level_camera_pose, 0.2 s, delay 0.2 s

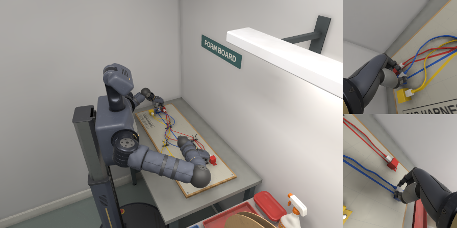R 138 1095 1054, 7 98 -18, 92 0 39, 4, tips 15 33 124, 16 60 125, 7 45 63, -10 42 56, -22 42 51. L -138 1093 1660, -10 98 18, -87 0 -49, 4, tips 21 -33 125, 18 -59 126, 6 -45 63, -10 -43 56, -22 -42 51. Base. Camera 1148, -2 57 82, 100 4 0
R534774513507598482592500539004t500500500i500500500m500500500r500500500l500500500 L466773665490598518413500451004t500500500i500500500m500500500r500500500l500500500 B500500500

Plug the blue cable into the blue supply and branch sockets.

R534779514509598483589500546000t502517494i503482493 L466779664492598519409500458000t498480493i502519492m500501501r500500501
